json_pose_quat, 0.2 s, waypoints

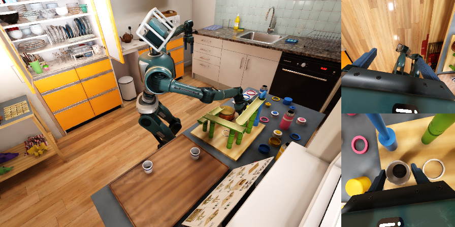R 653 -221 59, 33 -28 -90, -67 -74 -1, 68. L 302 359 388, 1 0 -100, 34 -94 1, 110. Base. Camera 131 -1189 896, -2 79 -62, 100 -3 -6
{"right": {"position": [0.653, -0.221, 0.059], "rotation": [0.074, 0.910, -0.351, 0.207], "gripper": 0.068}, "left": {"position": [0.302, 0.359, 0.388], "rotation": [0.003, 0.985, 0.173, 0.002], "gripper": 0.110}, "base": [0.000, 0.000, 0.000]}

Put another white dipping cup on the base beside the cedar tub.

{"right": {"position": [0.652, -0.222, 0.084]}}
